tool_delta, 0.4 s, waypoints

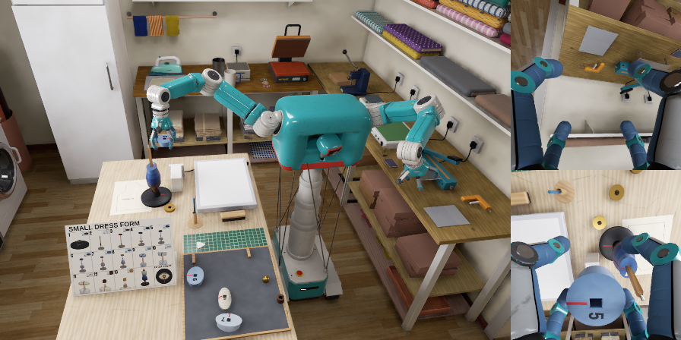R -351 872 1338, 1 100 -9, -77 7 63, 71, tips 0 -42 123, 41 0 123, 0 43 123, -43 0 123. L 686 881 1171, 55 77 33, -83 44 34, 84, tips 0 48 123, 49 0 123, 0 -49 123, -49 0 123. Base. Camera 1257, 2 60 80, 100 -4 0

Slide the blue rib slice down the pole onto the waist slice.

R500500499500500500486t500500499i500500499m500462487r538500487 L500500500499500500501i500500500m500500500r500500500 B487500500
